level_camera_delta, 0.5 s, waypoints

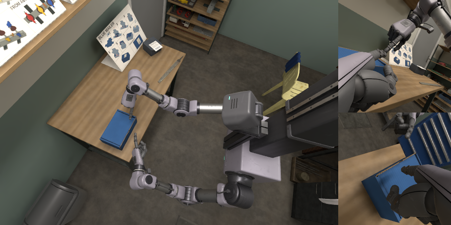R -151 965 495, -26 93 27, -9 25 -96, 2, tips 32 72 102, 30 139 102, 5 40 65, -11 37 59, -27 36 54. L -28 1028 259, 54 38 75, 70 29 -65, 0, tips 31 -83 87, 30 -143 97, 5 -40 64, -11 -38 59, -27 -36 54. Base. Camera 1940, 9 90 42, 99 -10 0

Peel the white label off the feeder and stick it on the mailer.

R500500500500500500569t483415520i496466522m500503510r500503508l500501505 Li500499500m500500501r500500501l500500500
